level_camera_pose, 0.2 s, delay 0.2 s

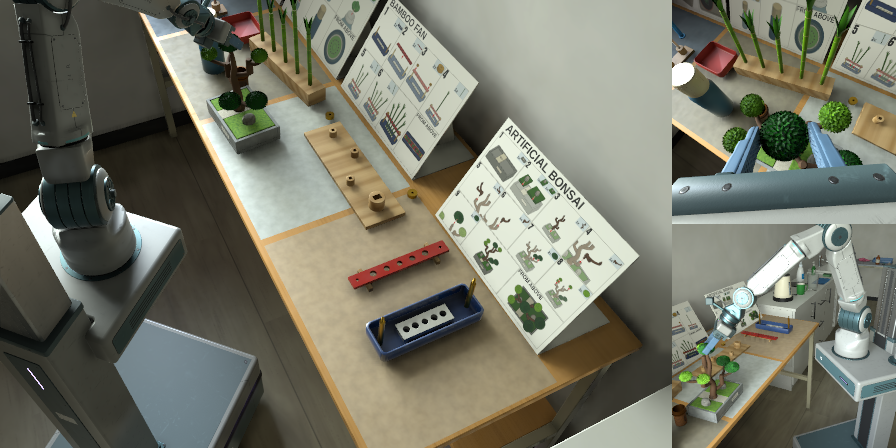R -262 947 1371, 32 76 56, 87 1 -50, 54. Base. Camera 1214, 1 77 64, 100 -1 0
R435737593532576556587501450054 B500500500

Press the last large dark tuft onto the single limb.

R435739593532576556587500450044
